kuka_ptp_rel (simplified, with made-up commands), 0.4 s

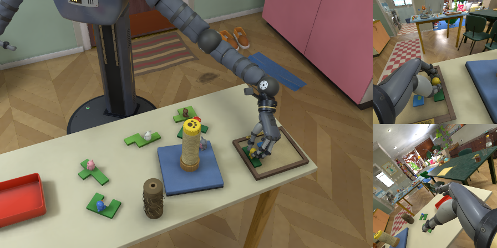R joints 34 29 -19 124 -141 60 -93, 565 -79 331, 31 90 -30, 95 -30 9, 96, tips 15 -12 123, 21 106 124, 4 106 125, -13 107 122, -28 104 102. L joints 14 54 26 48 76 -54 -9, 500 721 45, 41 -36 -84, -76 -65 -9, 19, tips 16 -30 124, 24 -61 126, 6 -66 125, -10 -43 56, -22 -42 51. Torso joints 653. Base. Camera 1342 635 1022, -68 -12 -73, -21 98 4

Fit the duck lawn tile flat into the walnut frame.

R: PTP_REL {A1 -0.02, A2 0.03, A3 0.03, A4 0.06, A5 0.01, A6 0.01, A7 0.02}
L: PTP_REL {A1 -0.13, A2 0.00, A3 0.08, A4 0.14, A5 0.01, A6 -0.01, A7 0.07}
L: GRIP(28.3)
L: SET_thumb({thumb_x 0.5, thumb_y 11.7, thumb_z 1.6})
L: SET_index({index_x 0.5, index_y -6.7, index_z 0.6})
L: SET_middle({middle_x 0.0, middle_y -9.7, middle_z 1.7})
